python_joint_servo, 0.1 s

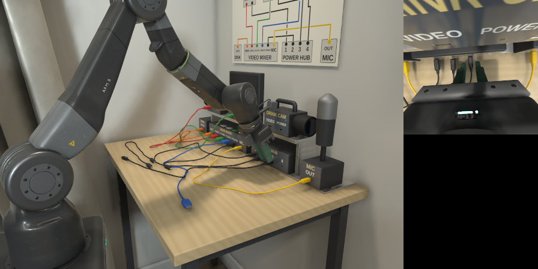R joints -21 44 83 -13 27 23, 677 144 49, 45 6 -89, 14 -99 0, 22. Torso joints 369. Base. Camera 207 -629 375, 30 91 -27, 95 -32 -3
arm.servo_j([-0.366, 0.763, 1.453, -0.221, 0.476, 0.401])
arm.gripper.move(0.022)
torso.move(0.369)
base.move(0.000, 0.000, 0.000)

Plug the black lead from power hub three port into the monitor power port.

arm.servo_j([-0.382, 0.693, 1.513, -0.183, 0.477, 0.333])
arm.gripper.move(0.026)
